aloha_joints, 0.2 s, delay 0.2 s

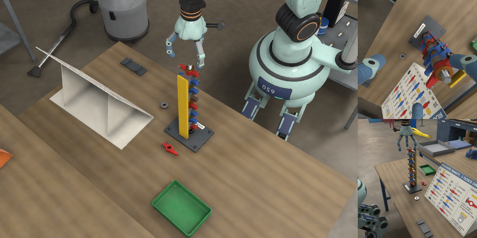R joints 33 1 98 6 73 -34, 349 -217 374, 0 -1 -100, 100 -2 0, 98, tips 0 -57 147, 49 28 147, -50 29 147. Torso joints 205. Base. Camera 1076 217 1171, -49 -33 -80, -53 85 -2
[0.584, 0.016, 1.703, 0.099, 1.269, -0.588, 0.69, 0.000, -0.057, 0.147, 0.049, 0.028, 0.147, -0.050, 0.029, 0.147, 0.205, 0.000, 0.000, 0.000]

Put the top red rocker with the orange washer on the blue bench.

[0.535, 0.016, 1.698, 0.100, 1.269, -0.434, 0.69, 0.000, -0.057, 0.147, 0.050, 0.028, 0.146, -0.050, 0.029, 0.147, 0.205, 0.000, 0.000, 0.000]
